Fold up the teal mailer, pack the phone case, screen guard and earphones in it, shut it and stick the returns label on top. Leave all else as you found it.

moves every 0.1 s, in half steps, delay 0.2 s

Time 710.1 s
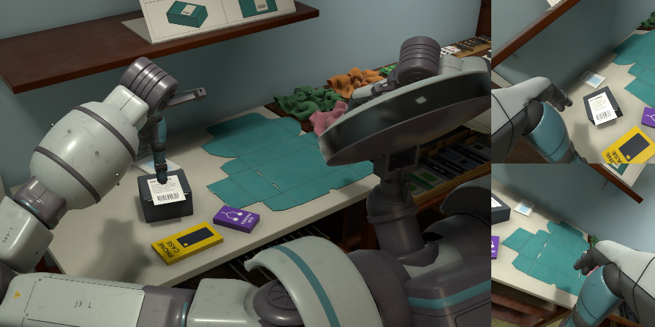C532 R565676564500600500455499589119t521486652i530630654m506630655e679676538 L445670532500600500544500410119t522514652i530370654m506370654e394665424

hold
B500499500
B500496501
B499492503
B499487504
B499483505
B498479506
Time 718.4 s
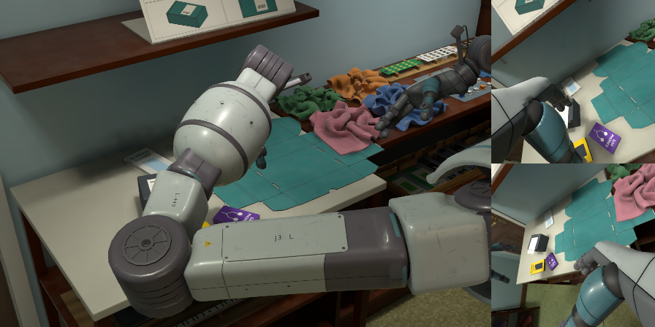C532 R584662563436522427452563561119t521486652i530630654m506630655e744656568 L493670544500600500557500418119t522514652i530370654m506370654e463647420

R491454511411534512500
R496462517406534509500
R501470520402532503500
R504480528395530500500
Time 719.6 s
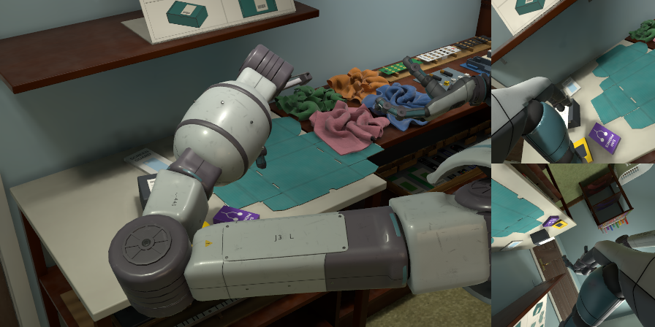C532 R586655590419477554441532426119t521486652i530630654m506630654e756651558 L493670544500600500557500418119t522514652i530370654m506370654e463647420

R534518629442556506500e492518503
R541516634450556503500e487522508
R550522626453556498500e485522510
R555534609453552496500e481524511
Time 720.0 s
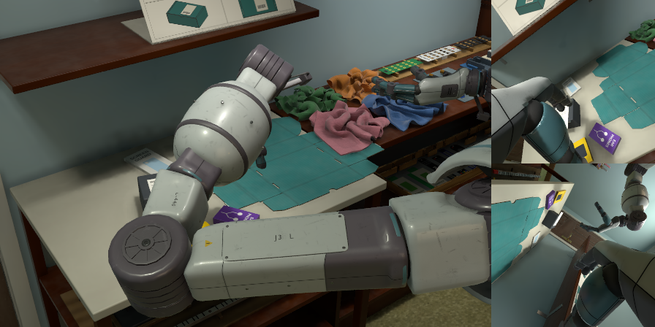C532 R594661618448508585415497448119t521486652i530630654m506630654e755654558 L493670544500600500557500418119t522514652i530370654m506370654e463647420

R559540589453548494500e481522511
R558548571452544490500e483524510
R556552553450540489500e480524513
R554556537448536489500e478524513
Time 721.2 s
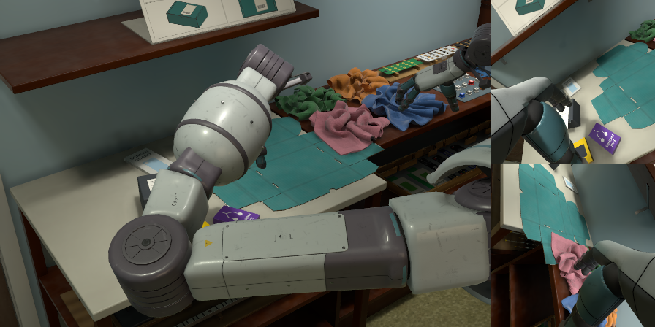C532 R623696639512594531402505521119t521486652i530630654m506630654e739670568 L493670544500600500557500418119t522514652i530370654m506370654e463647420

R475496463468488500500e465508521
R471490464478484501500e470498520
R469484468484484502500e476494519
R472484472488484504500e480492517
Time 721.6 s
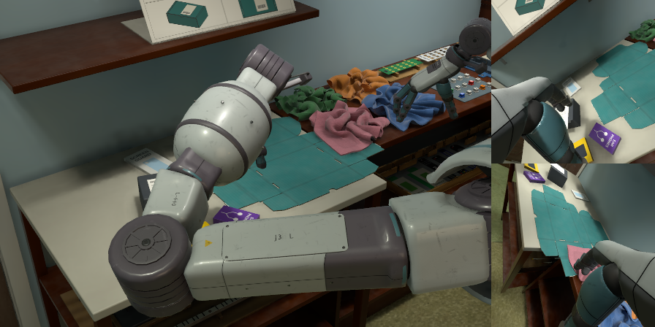C532 R618696630511599509401510511119t521486652i530630654m506630654e732672572 L493670544500600500557500418119t522514652i530370654m506370654e463647420

R474484475492484503500e484492514
R477484479494486503500e486492512
R481488480494488503500e489492510
R484488484494490503500e493492507
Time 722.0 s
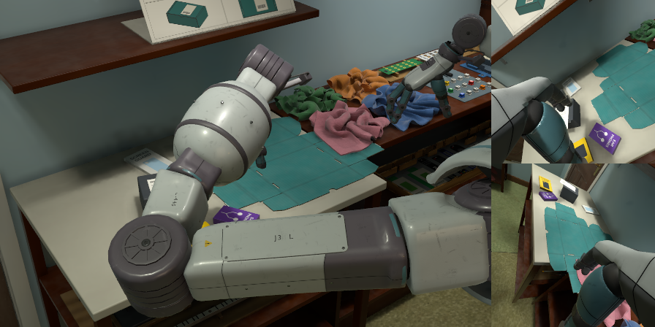C532 R613693624508600503400508499119t521486652i530630654m506630654e728670575 L493670544500600500557500418119t522514652i530370654m506370654e463647420

R486492486496492503500e495496505
R488492489498492502500e495496505
R493494493498494502500e498498502
R495496495e498496502
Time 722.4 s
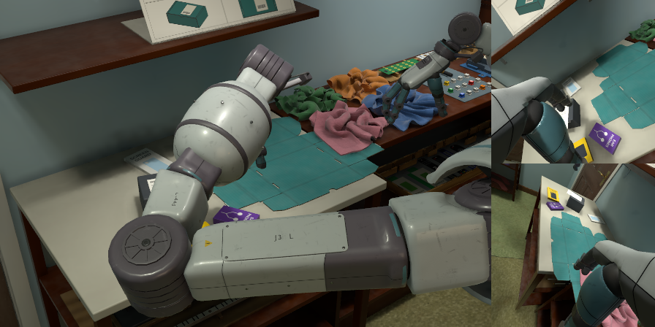C532 R610691621506600501400506492119t521486652i530630654m506630654e726669576 L493670544500600500557500418119t522514652i530370654m506370654e463647420

hold
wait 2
Lm500501500
Li498500500m500515501
Li495500500m500553484
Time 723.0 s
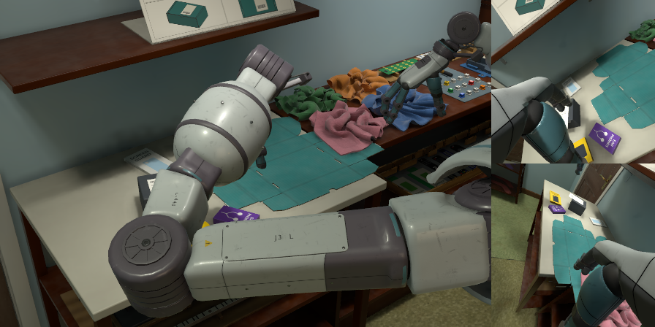C532 R609690620505600501401506490119t521486652i530630654m506630654e726668577 L493670544500600500557500418119t522514652i530370654m506370654e463647420

Li493500499m502570455
Li494500499m503556445
Lm502525458
Lm501506482
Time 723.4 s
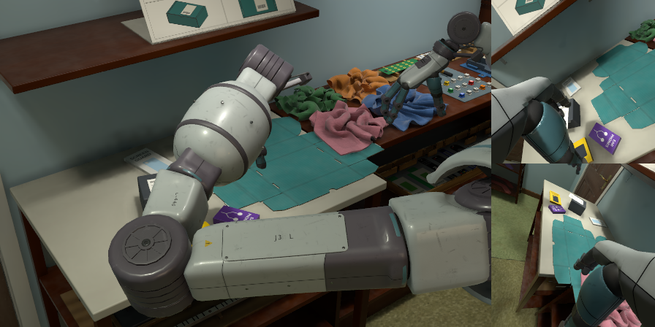C532 R609690620505600501401506490119t521486652i530630654m506630654e726668577 L493670544500600500557500418088t522514652i523371653m507440615e463647420

Lm500502492
Lm500500495
Lt500497501i500503501m500500496
L498510502500508500500t500498501i500502501
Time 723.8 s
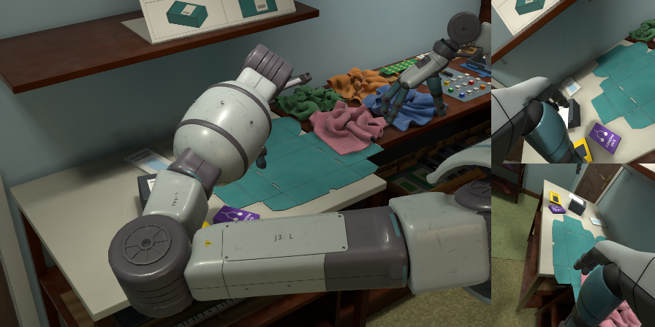C532 R609690620505600501401506490119t521486652i530630654m506630654e726668577 L493670544500600500557500418085t522514652i522371653m508446595e463647420

L497526508500522498500t500499500i500504502
L495536511502528498500t500498501
L493538511502530498500t499497501i499503501
L493538509501530496500t499496501i499501500
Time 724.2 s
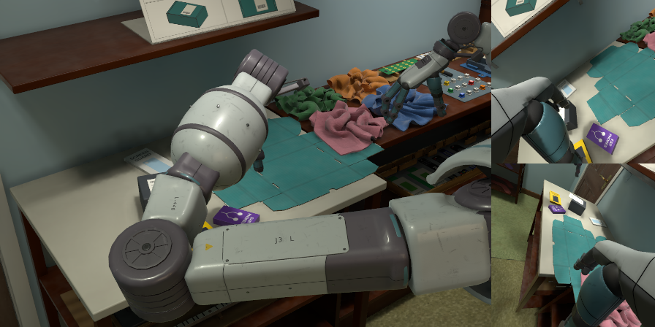C532 R609690620505600501401505490119t521486652i530630654m506630654e726668577 L493674545501600500545500411081t522512652i522375654m508446593e463649417

L493538509501530496500t500489502i500507502m500500498
L493538511502530498500t500499500i500502500m500500499e502508486
L495538511502530498500t500498500i500503500
L495536511501530496500t500499499i500501499m500500501
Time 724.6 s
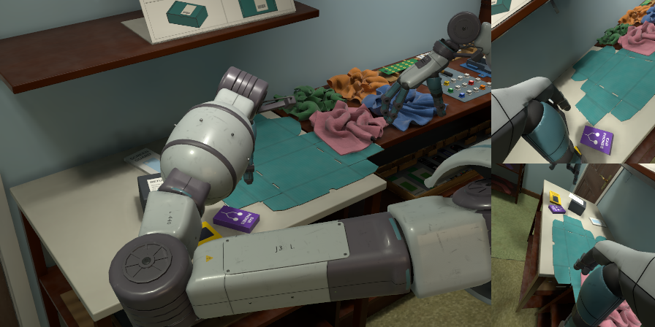C532 R609690620505600501401505490119t521486652i530630654m506630654e726668577 L492682547503600500527499404071t521504654i522379655m508446592e463651414

R500500500 L495536511501530496500i500503499
L495538511500528498500i500503500
L495538511500528498500t500497500i500504500
L496536513501530496500t500496500i500505500
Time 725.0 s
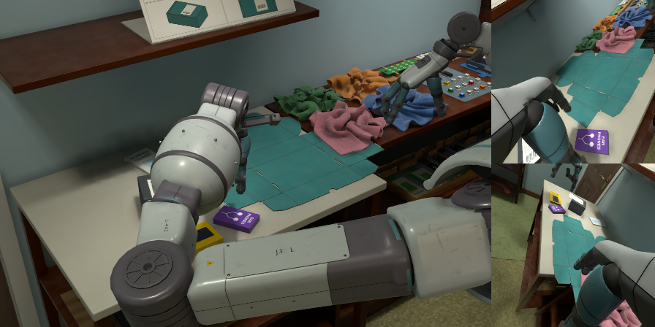C532 R609690620505600501401505490119t521486652i530630654m506630654e726668577 L491690550504600499504499400068t522503653i522383655m508446593e464654413

L496538513501530496500t500496500
L495538511502530498500t500496500i500504500
L495538511500530498500t500496500i500504500
L495540511499530496500t500496500i500505500e503514522
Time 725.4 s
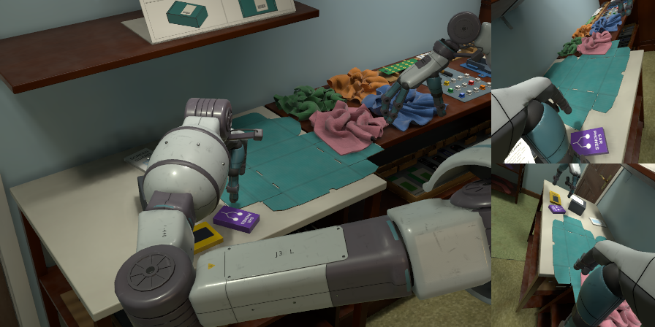C532 R609690620505600501401506490119t521486652i530630654m506630654e726668577 L490698552506600499482500402061t522498653i522388655m508446593e464658416

L494544513499528496500t500496500
L492560513500522498500t500496500
L492584515500514500500t500496500
L493568511500506500500i500505500
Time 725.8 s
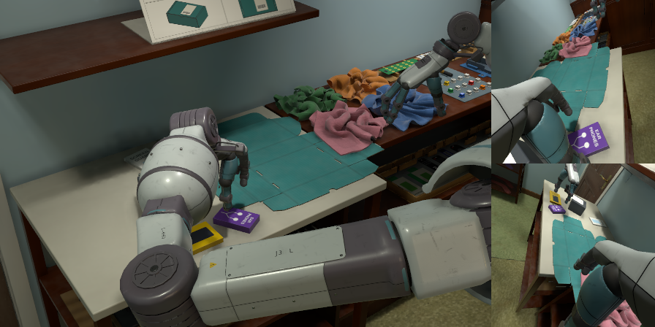C532 R609690620505600501401506490119t521486652i530630654m506630654e726668577 L489709555508600497460500409054t522493653i522393655m508446593e466663422

L497530505t500501500i499500500
Lt499500500i500501500
Lt500499500i500498500
hold
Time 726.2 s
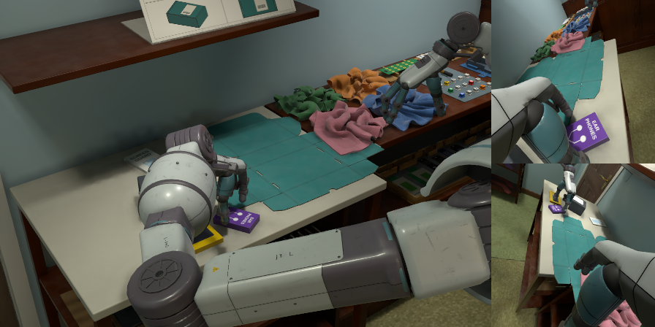C532 R609690620505600501401506490119t521486652i530630654m506630654e726668577 L488718557508600497457501410051t522492653i521395655m508446593e467667424

hold
L501518504500502500500
L503534508
L503540506e503510506
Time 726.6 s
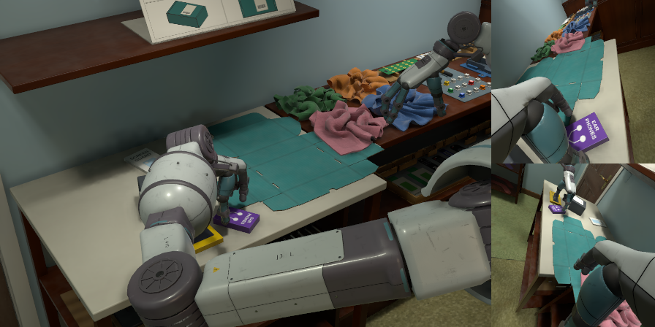C532 R609690620505600501401505490119t521486652i530630654m506630654e726668577 L488719557508600497457501410050t522491653i522394655m508446593e467668424

L500532502
L500518500
hold
hold
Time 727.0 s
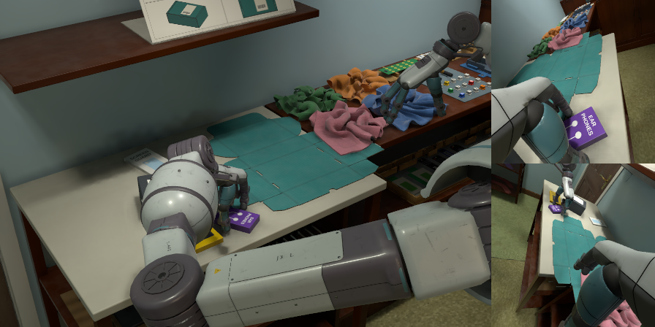C532 R609690620505600501401505490119t521486652i530630654m506630654e726668577 L488726557508600497456501410050t522491653i522394655m508446593e468670425

L500502500
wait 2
Lt500497500i500503500
Lm500500499
Lt500493500i501507500m500500497
Lt500490500i501509500m500501496
Lm500500496
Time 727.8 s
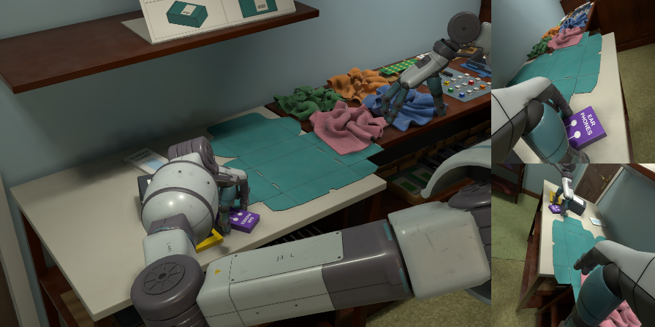C532 R609690620505600501401505490119t521486652i530630654m506630654e726668577 L488726557508600497456500410048t522490653i522396655m508446592e468670425

Lt500490499i500508499m501500496
Lt500490499i500508499m501500496
Lt500490499i500508499m500500496
Lt500490499i500508499m500500496
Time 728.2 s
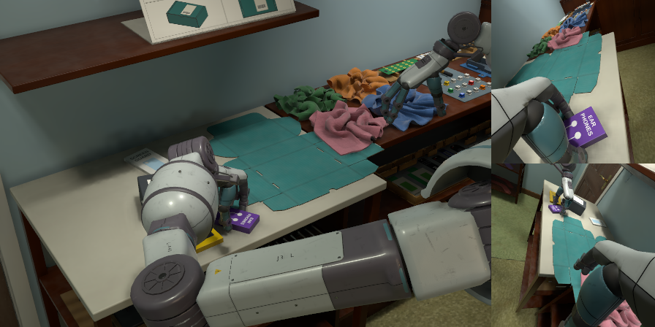C532 R609690620505600501401505490119t521486652i530630654m506630654e726668577 L488726557508600496456500410036t522482653i522405654m509446587e468670425

Li501509499m500500496
Lm500500496
Lm500500497
hold
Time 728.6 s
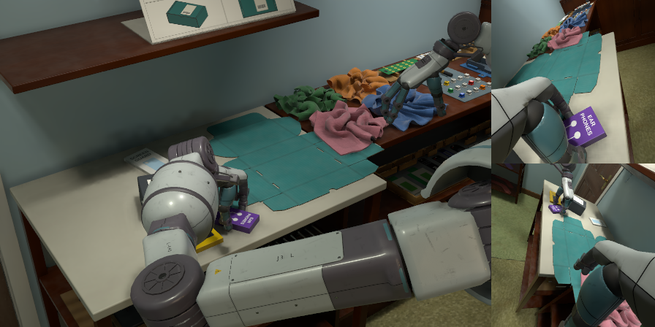C532 R609690620505600501401505490119t521486652i530630654m506630654e726668577 L488726557508600496456500410034t521480653i522405654m509446582e468670425

L500492500m500499498
L500476498
L491458493502496500500
L477448483500488500500
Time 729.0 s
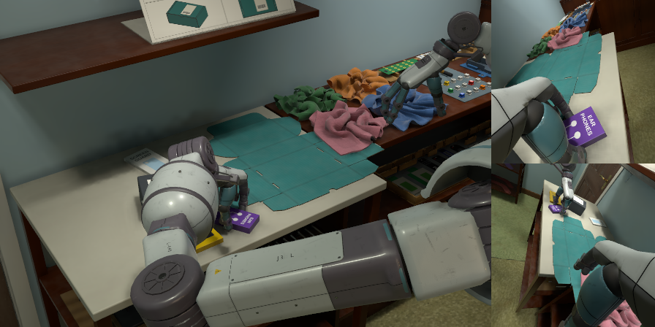C532 R609690620505600501401505490119t521486652i530630654m506630654e726668577 L488725557508600497456500410035t521480653i522405654m509445579e468669424

L463454469500478500500
L448470457500470500500
L439488450500466500500e494472430
L432494447500464500500e498472426
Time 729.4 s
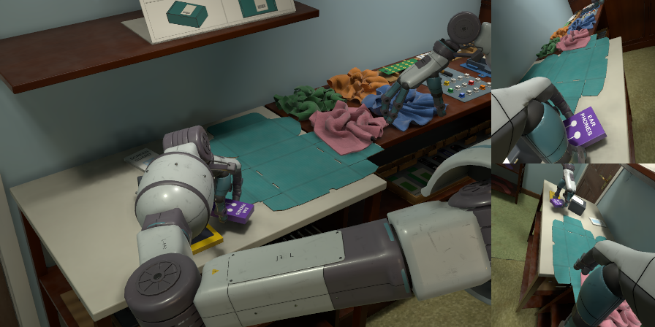C532 R609690620505600501401505490119t521486652i530630654m506630654e726668577 L483715553508600498467501405035t521480653i522405654m509445579e466664415

L432492447502464500500e500472429
L432492447500464500500
L432496447500462500500
L430498449500462500500
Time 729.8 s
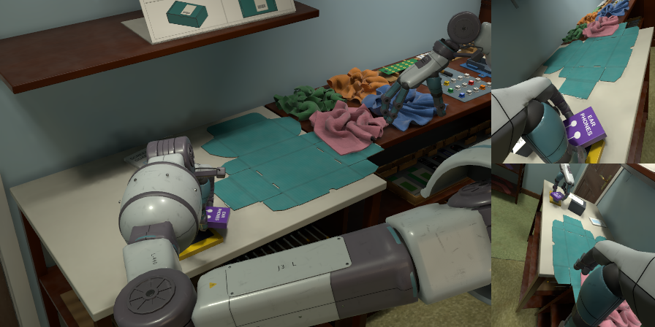C532 R609690620505600501401505490119t521486652i530630654m506630654e726668577 L470714543509600500490501400035t521480653i522405654m509445579e466659404

L427500454500462500500
L426502458500462502500
L426508458500464502500
L424506460500464502500e504482471
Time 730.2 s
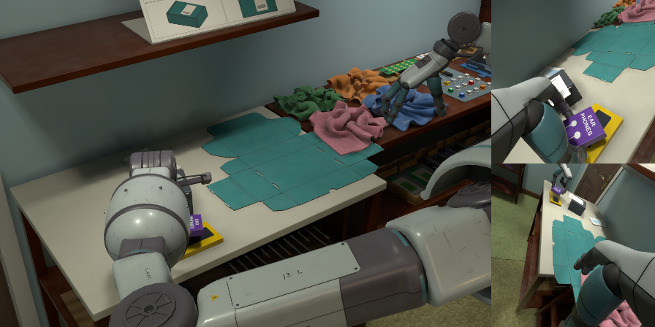C532 R609690620505600501401505490119t521486652i530630654m506630654e726668577 L453713531509600503522501403035t521480653i522405654m509445579e467654390

L424506460500462500500e503482477
L426506462500464500500
L437516464498468502500
L452530474498476502500
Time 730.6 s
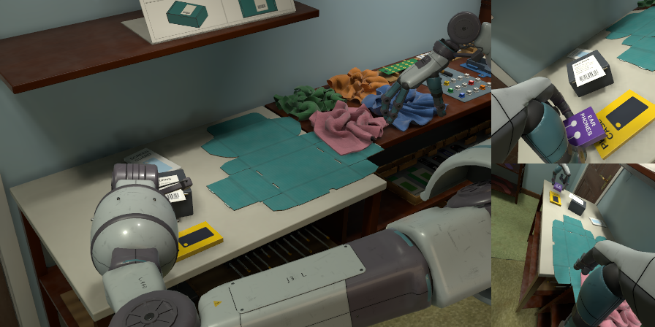C532 R609690620505600501401505490119t521486652i530630654m506630654e726668577 L436715523508600505548501412035t521480653i522405654m509445579e468651384

L470542486500484502500
L483544492
L494534497500496502500
L500520498
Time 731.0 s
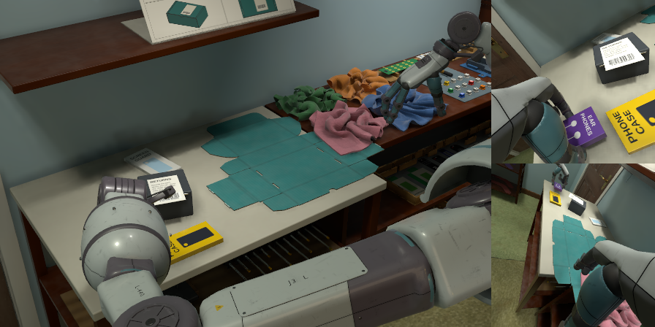C532 R609690620505600501401505490119t521486652i530630654m506630654e726668577 L427722518507600506562501421035t521480653i522405654m509445579e469653383

L502508500500500500500
hold
Lt500495500i500505500
Lt501500500i500501500
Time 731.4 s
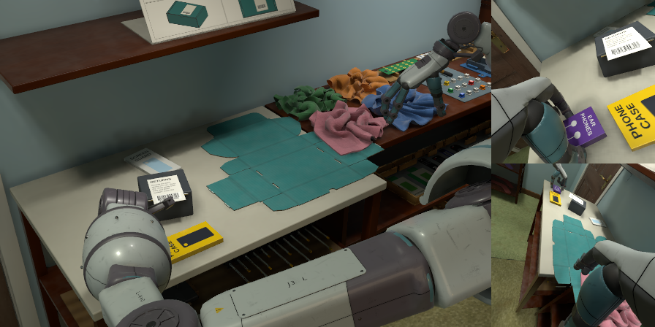C532 R609690620505600501401505490119t521486652i530630654m506630654e726668577 L426725517506600506563501422035t521480653i522405654m509445579e469654383

L498498500t500501500i500499500
hold
L500498500t499501500i500499500
Lt500501500i500499500
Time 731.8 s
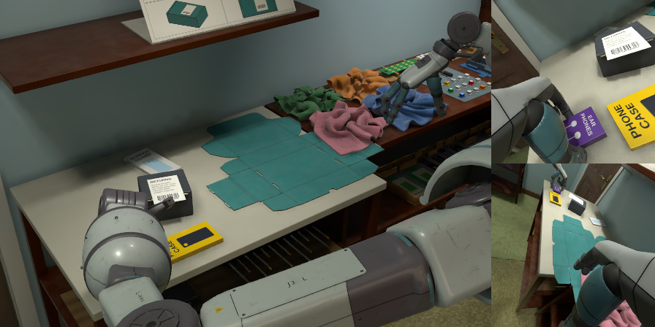C532 R609690620505600501401505490119t521486652i530630654m506630654e726668577 L426725517506600506562501422037t521482653i522404654m509445579e469654383

Lt500503500i500497500
hold
Lm500500502
Lm500501507
Lt500502500i500497500m500500507
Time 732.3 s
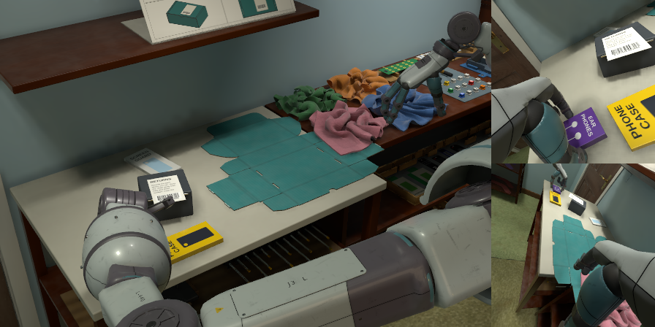C532 R609690620505600501401505490119t521486652i530630654m506630654e726668577 L426725517506600506562501422041t521484653i522401654m509445579e469654383

Lt500503500i500496500m500500507
Lt500502500i500497500m500500507
Lm500500506
Lm500500505
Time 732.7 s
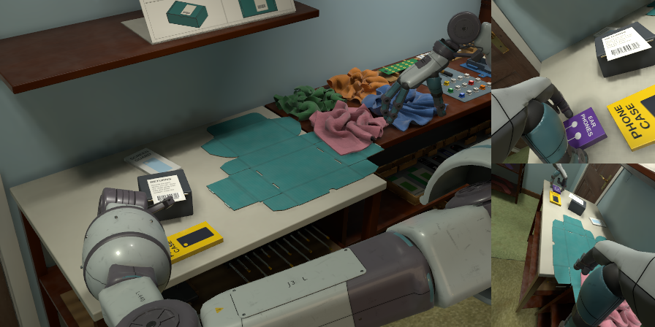C532 R609690620505600501401505490119t521486652i530630654m506630654e726668577 L426725517506600506562501422045t521487653i522398654m509445587e469654383

hold
hold
L504458501
L511418505
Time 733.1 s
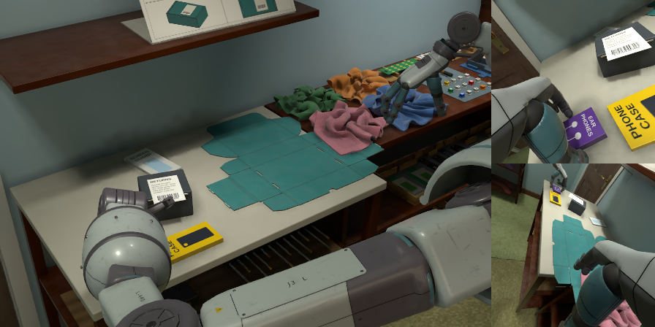C532 R609690620505600501401505490119t521486652i530630654m506630654e726668577 L426725517506600506562501422045t521487653i522397654m509445593e469654383

L534410511
L559430518e496480503
L574440526
L581446529498504500500t500501500i500499500
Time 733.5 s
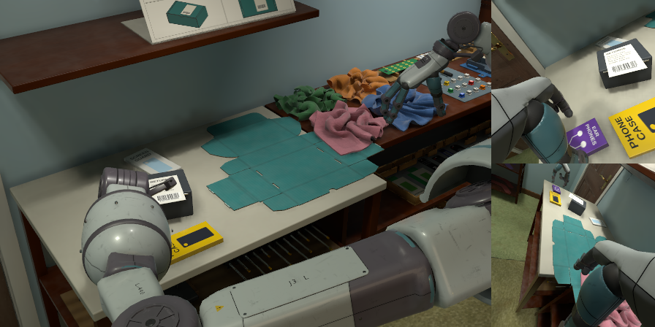C532 R609690620505600501401505490119t521486652i530630654m506630654e726668577 L431711519506600507562501422045t521487653i522397654m509445593e469649382

L579460533498512500500t500503500i500497500
L572470539498522500500t500501500i500499500
L558488538498528500500t500504500i500496500
L543500534498530500500t500501500i500499500
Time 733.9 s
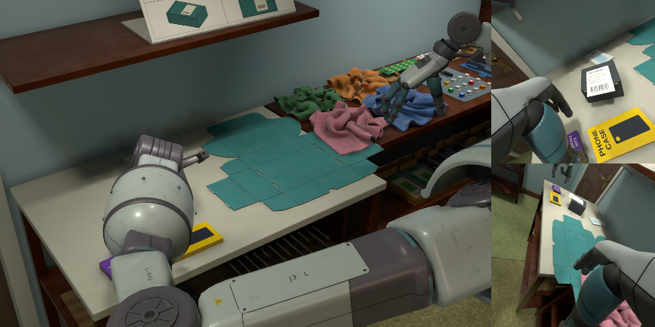C532 R609690620505600501401506490119t521486652i530630654m506630654e726668577 L446701524505600506560501420046t521488653i521396654m509445593e468649384

L537504533498532500500t500505500i500496500e494506527
L535504532498532502500t500501500i500499500
L535502532498532502500t500504500i500496500
L535506532498532502500t500501500i500499500
